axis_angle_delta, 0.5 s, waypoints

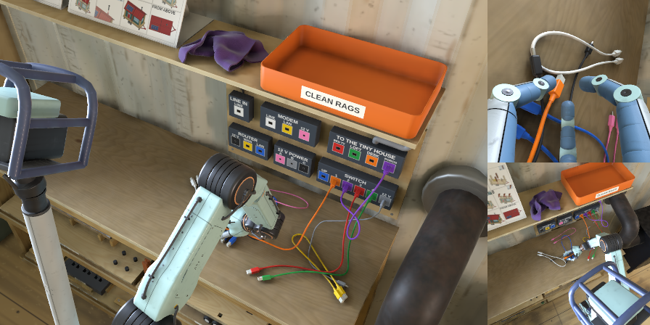R 470 131 45, 16 77 -62, 94 8 34, 32, tips 0 -26 148, 20 11 147, -21 10 147. Base. Camera -358 -457 1298, 61 37 -70, 52 -86 0

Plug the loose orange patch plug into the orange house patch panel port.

position: 0.1 0.8 -2.2; rotation: -0.56 0.17 0.81 0.3; gripper: 2.9; thumb: 0.0 0.2 0.0; index: 0.0 0.0 0.0; middle: 0.1 0.0 -0.1
base: 0.0 0.0 0.0
